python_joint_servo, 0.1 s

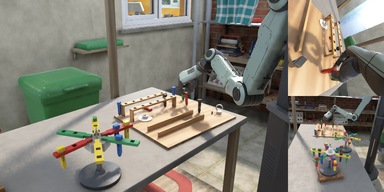R joints -3 18 92 32 -80 -84, 674 133 91, 42 -6 -91, 15 99 0, 0, tips 19 43 148, 23 70 150, 8 53 83, -13 48 74. Torso joints 704. Base. Camera -681 539 582, 93 -11 -34, -13 -99 -2
arm.servo_j([-0.049, 0.322, 1.601, 0.558, -1.401, -1.467])
arm.gripper.move(0.000)
arm.move_thumb(0.019, 0.043, 0.148)
arm.move_index(0.023, 0.070, 0.150)
arm.move_middle(0.008, 0.053, 0.083)
arm.move_ring(-0.013, 0.048, 0.074)
torso.move(0.704)
base.move(0.000, 0.000, 0.000)

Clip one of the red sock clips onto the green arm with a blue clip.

arm.servo_j([-0.052, 0.323, 1.645, 0.558, -1.441, -1.449])
arm.move_thumb(0.022, 0.062, 0.141)
arm.move_index(0.025, 0.049, 0.142)
arm.move_middle(0.008, 0.053, 0.079)
arm.move_ring(-0.013, 0.049, 0.071)
